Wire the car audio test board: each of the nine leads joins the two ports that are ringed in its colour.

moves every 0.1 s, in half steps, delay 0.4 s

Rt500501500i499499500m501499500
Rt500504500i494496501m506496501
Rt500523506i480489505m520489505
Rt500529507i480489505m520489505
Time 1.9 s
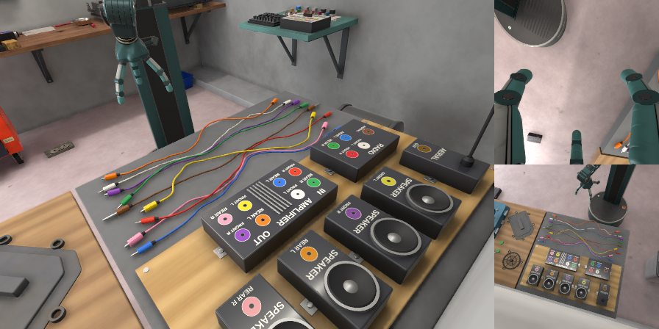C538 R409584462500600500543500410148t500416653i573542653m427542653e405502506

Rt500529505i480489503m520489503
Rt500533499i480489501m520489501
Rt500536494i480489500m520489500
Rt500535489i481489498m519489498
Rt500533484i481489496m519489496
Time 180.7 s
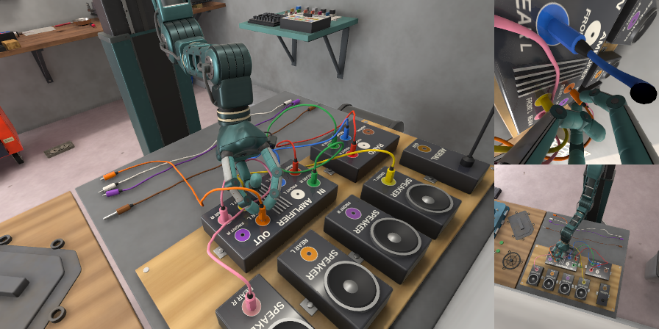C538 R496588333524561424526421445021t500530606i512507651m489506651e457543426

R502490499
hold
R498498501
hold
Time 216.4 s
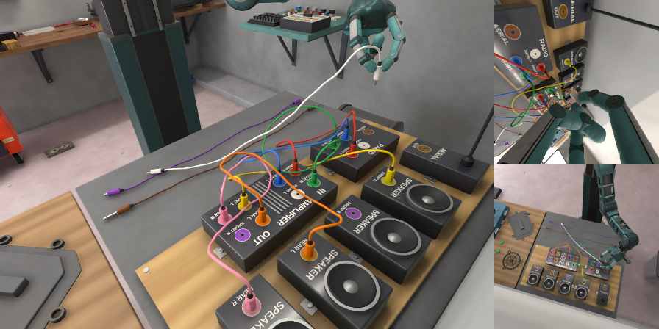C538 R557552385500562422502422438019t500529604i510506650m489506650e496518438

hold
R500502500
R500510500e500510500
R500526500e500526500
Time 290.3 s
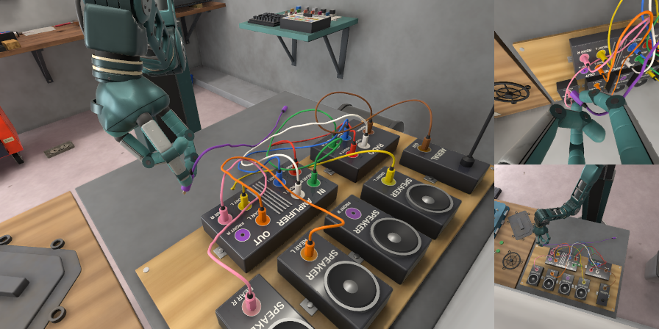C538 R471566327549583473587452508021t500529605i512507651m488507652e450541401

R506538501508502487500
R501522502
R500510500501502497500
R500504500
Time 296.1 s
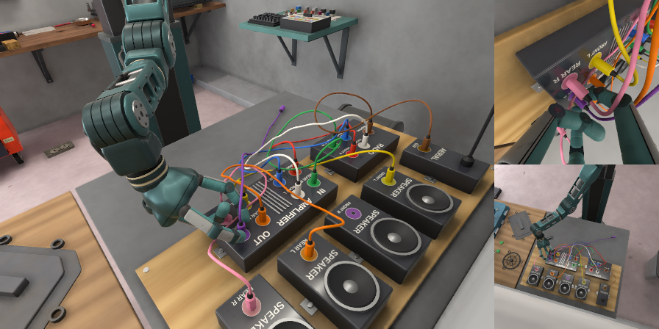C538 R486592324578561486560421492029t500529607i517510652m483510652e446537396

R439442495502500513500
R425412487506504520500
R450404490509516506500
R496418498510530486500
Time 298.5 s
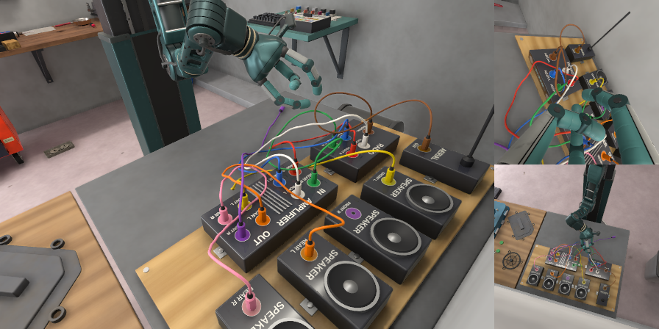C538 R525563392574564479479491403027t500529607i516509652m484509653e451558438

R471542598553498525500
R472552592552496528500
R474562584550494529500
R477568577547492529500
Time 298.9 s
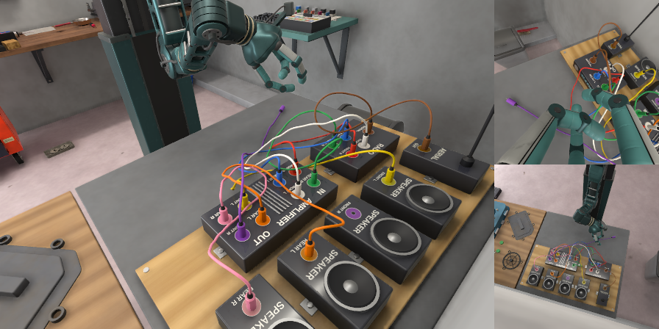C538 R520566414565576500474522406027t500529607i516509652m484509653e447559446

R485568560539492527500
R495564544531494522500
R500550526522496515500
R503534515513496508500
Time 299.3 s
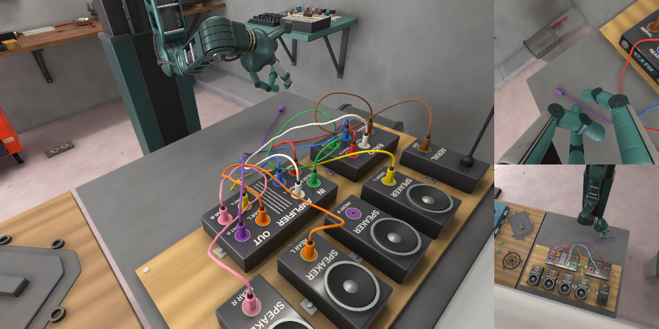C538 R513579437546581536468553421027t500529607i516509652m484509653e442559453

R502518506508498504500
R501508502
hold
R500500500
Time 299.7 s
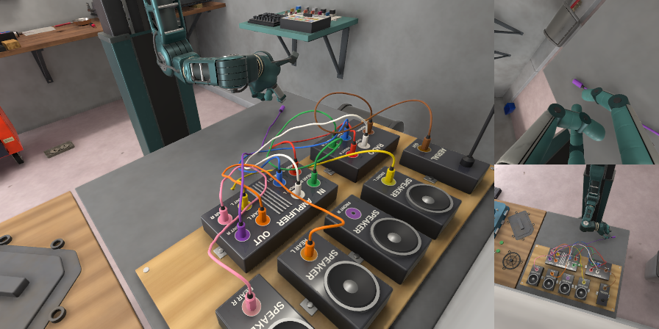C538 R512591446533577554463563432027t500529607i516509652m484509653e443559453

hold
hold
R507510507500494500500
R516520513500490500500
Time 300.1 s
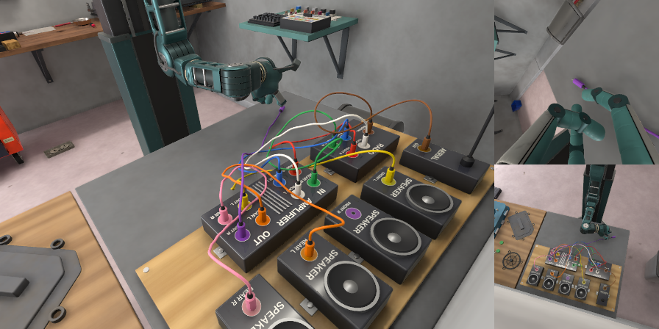C538 R512593447532576556463564433027t500529607i516509652m484509653e444559452

R521526517498488501500
R519526518498488501500
R516528521500490500500
R510530522500492500500
R508528519
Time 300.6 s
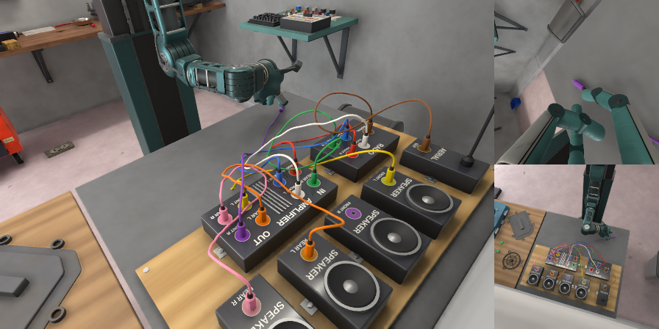C538 R513595448529576557465564432027t500529607i516509652m484509653e445559451

R506524513
R503520508
R501514502
Ri500500501
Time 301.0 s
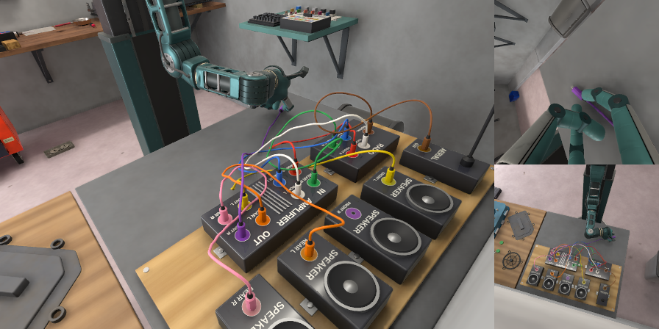C538 R517602453524577559470564429027t500529607i516509652m484509653e448559449

Ri502501503m497502502
Rm495503503
Ri505503504m493504503
Ri507504504m491505503
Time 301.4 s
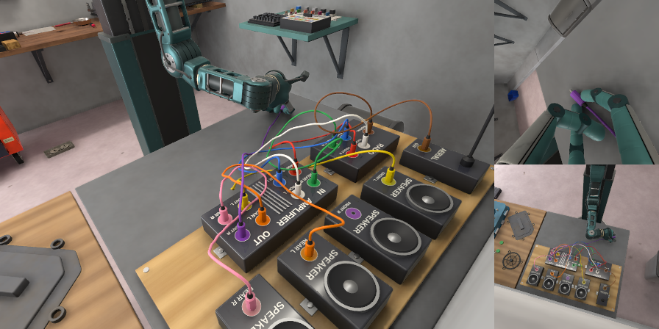C538 R517604455525577559471564429024t500529607i514508651m486508652e448559449

R499510503i509505504m490506504
Ri486492492m515492493
Ri483490490m517490490
Rm515491491
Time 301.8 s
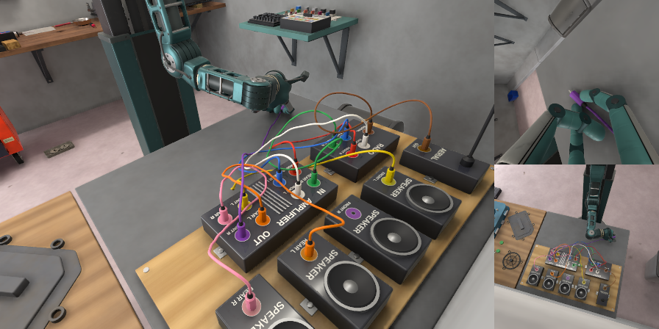C538 R517604454525577559471564429024t500529607i513508652m486508652e448559449

Ri486492492m513493492
Rm513493492
hold
Rt500500498
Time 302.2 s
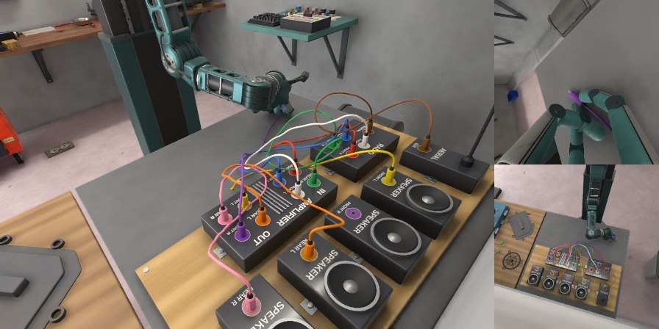C538 R517605454525577559471564429021t500529607i511507651m488507651e448559449

hold
hold
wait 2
R500490500496500501500
R501470497490502499500
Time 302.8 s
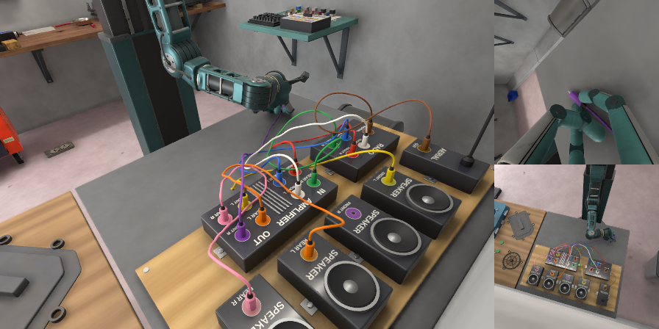C538 R518605454525577559471564429021t500529605i511507651m488507650e448559449

R507440486483506497500
R515418471477510494500
R524406456472512490500
R529404443467512490500
R533410430465512490500
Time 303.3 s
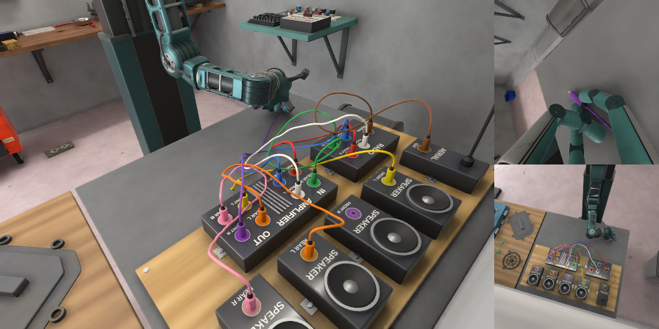C538 R518602454525579556470561427021t500529605i511507651m488507651e447559450

R536418424465510490500
R536426416465510490500
R536436409463510491500
R535450400462510494500
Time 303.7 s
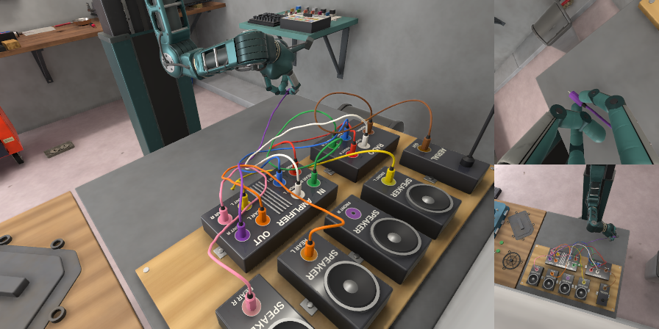C538 R523581443535588533467545417021t500529605i511507651m488507651e450559448

R536462395461508495500
R534474392460506497500
R530482389460504500500
R526490387462502504500
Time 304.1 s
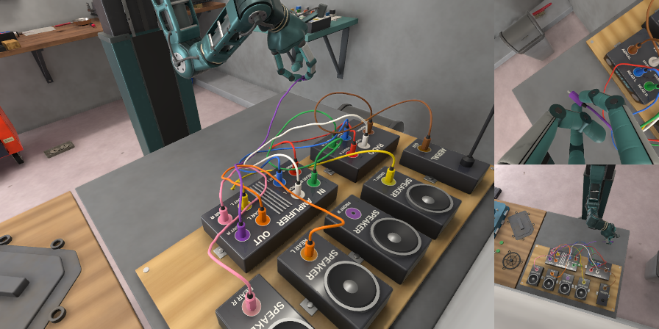C538 R531566423543590506463524410021t500529605i511507651m488507651e460556438

R522498385462500508500
R519504383460498512500
R512508384460498516500
R505514384463498520500
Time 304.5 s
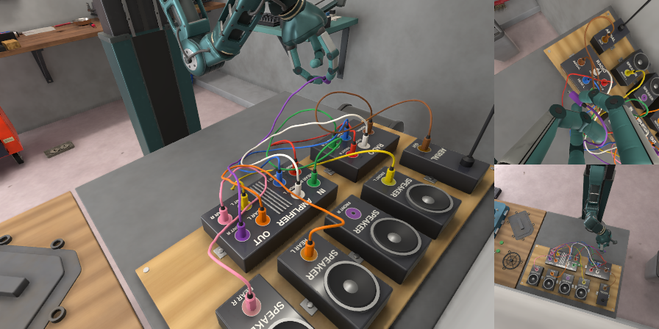C538 R538561399544587479460498409021t500529605i511507651m488507651e469551429

R501522385463496524500
R496532388464494529500t500500501
R491542391464494533500
R485554397465496537500t500500501
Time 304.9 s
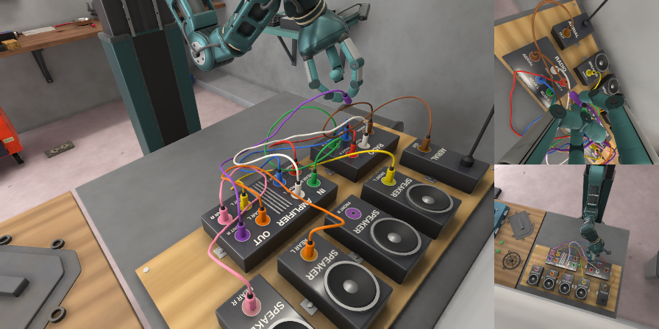C538 R542561377537583458462473412021t500529605i511507651m488507651e474547423

R483562408465496542500t500500501
R487564432470496539500
R490562456478496531500t500500498
R496550479485498522500
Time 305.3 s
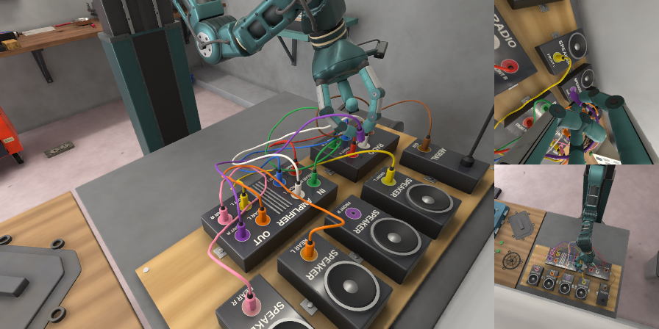C538 R540569349521574436476441423021t500529606i511507651m488507651e481539415

R498534494490498514500
R500518500
R498510501497500502500
hold
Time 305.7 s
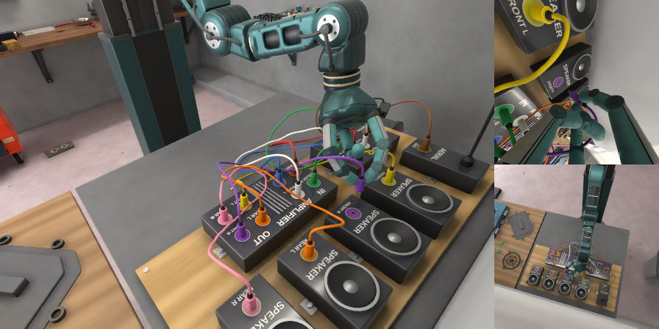C538 R537581335505564423495423436021t500529605i512507651m488507651e486535413

hold
hold
hold
Rt500500502i491495497m510494498
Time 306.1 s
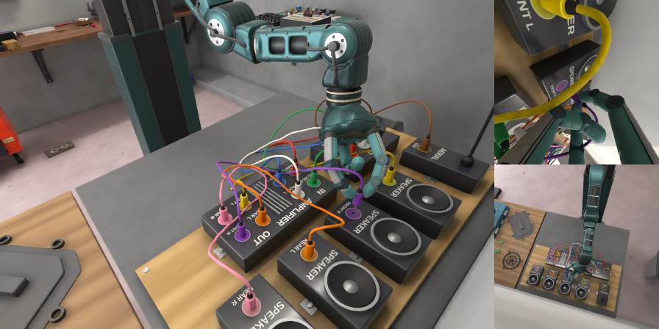C538 R537585334502561421499421439021t500529604i512507651m488507651e486535414

Rt500499500i484491490m516491490
Ri483490489
Rt500500499
Ri482490488
Rm514492491
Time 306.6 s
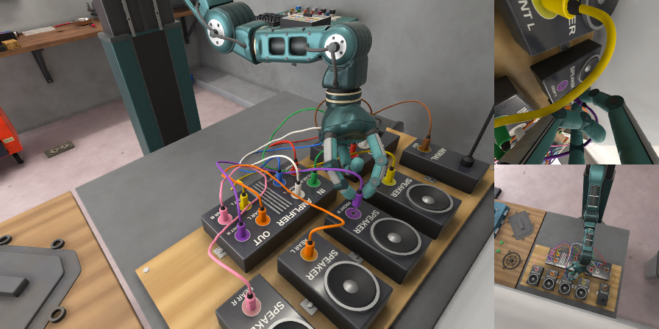C538 R537585334502561421499421439021t500529605i512507652m488507652e486535414

Rt500500501m513493492
hold
hold
R500510500502500499500
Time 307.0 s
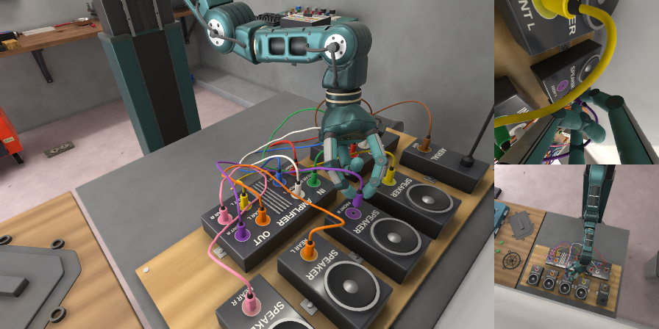C538 R537585334502561421499421439020t500529604i512507652m489506650e486535414

R497518499
R497518499
R500514500
R500512500
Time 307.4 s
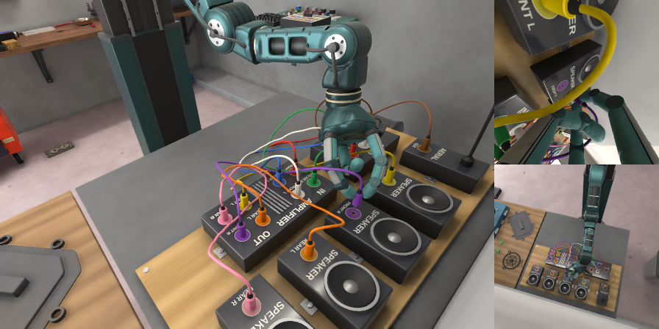C538 R537585334502561421499421439020t500529605i512507652m489506650e486535414

R500508500
hold
R500506500
R500506500
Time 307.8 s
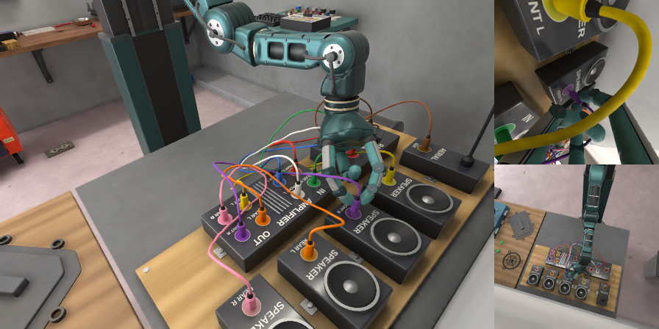C538 R536589334503561421498421439020t500529605i512507652m489506650e486535414

hold
hold
hold
hold
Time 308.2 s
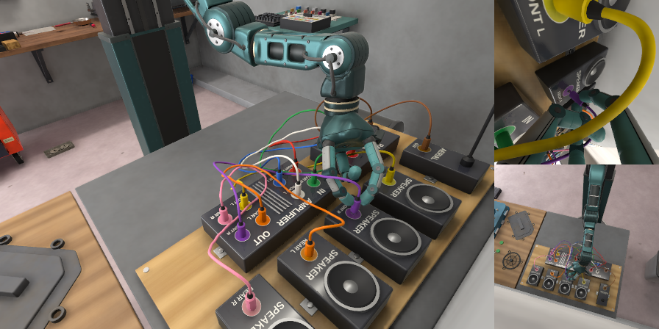C538 R537589334503561421498421439020t500529605i512507652m489506650e486535413

R498510501
R498518501
R498524501
R498526501
hold
R496520501
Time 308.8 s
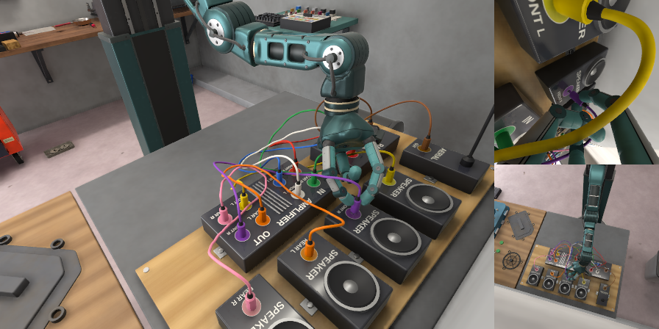C538 R537589334503561421498421439020t500529605i512507652m489506650e486535414

hold
hold
R498520504
R497520507
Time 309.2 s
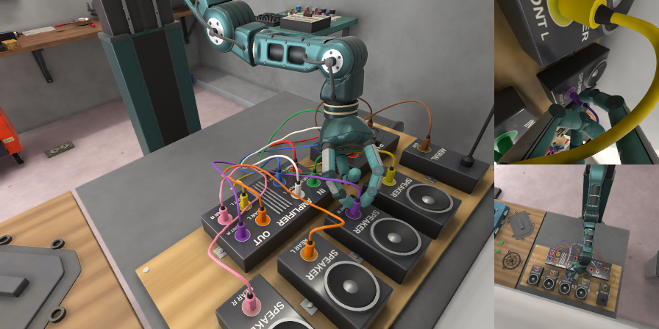C538 R537590334503560420498420440020t500529605i512507651m489507650e486535414

hold
R497518502
hold
hold
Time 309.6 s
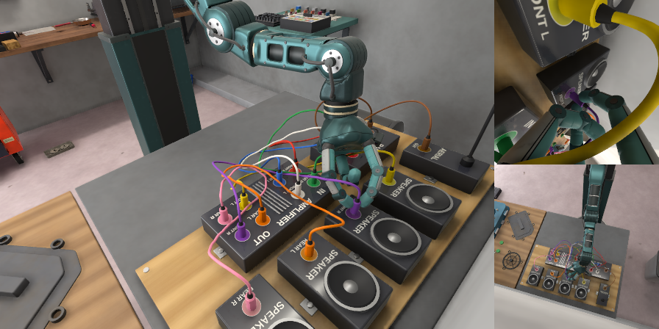C538 R537590335503560420498420440020t500529605i511507651m488507650e486535414

hold
hold
Rt500501501i501500498m497502499
Ri508505499m492505499
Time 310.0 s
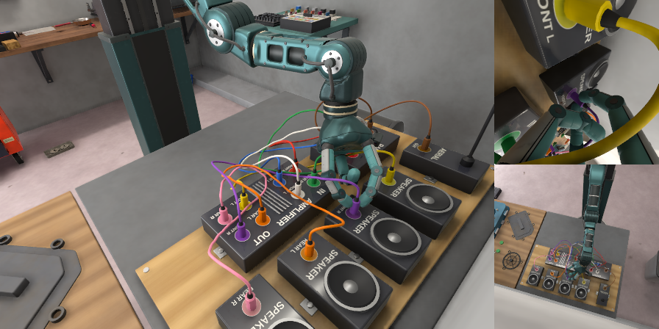C538 R537591335503560420498420439020t500529605i511507651m488507650e486535414

hold
Rt500499498i509505499m493504499
Rt500499498i502501501m499500502
Ri498499502m503498503
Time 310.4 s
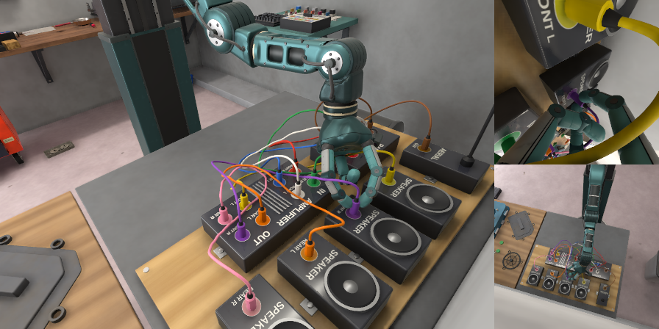C538 R537591335503561421498421439021t500529606i512507651m488507650e486535414

Ri495497502m505497502
Ri496498501m503498502
Rt500500501i498499501
hold
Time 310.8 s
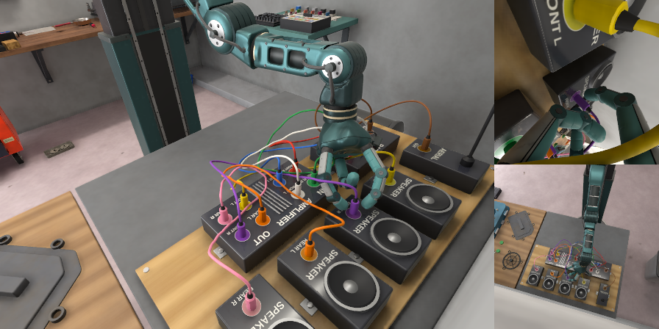C538 R536593335503562421499421438033t500529604i520511650m481511649e486535414

Rt500501502
hold
R499498503
R500490514
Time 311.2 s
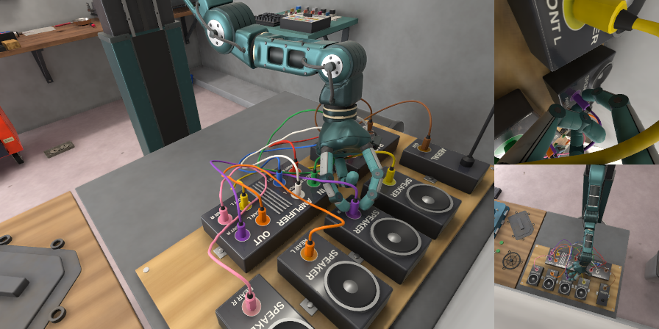C538 R536593335503562421499421438027t500529605i516509652m484509652e486535414

R500474533
R498446559
R497420576
R499414575498502501500
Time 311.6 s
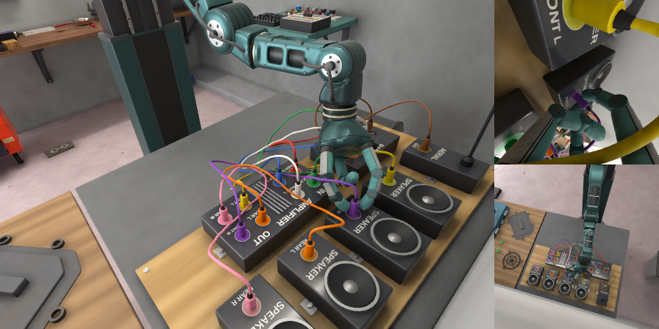C538 R536592336503561421499421438028t500530606i516509653m484509652e486535414

R500418565494504502500
R496422563487508502500
R490424569478510503500
R474436577466514503500
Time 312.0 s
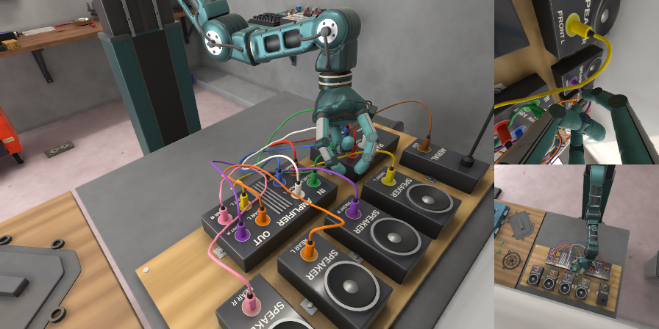C538 R536579349503562421499421438027t500530606i516509653m484509652e483542422

R458450578458520506500
R447468568458522509500
R444480556462520508500
R451490539471516507500
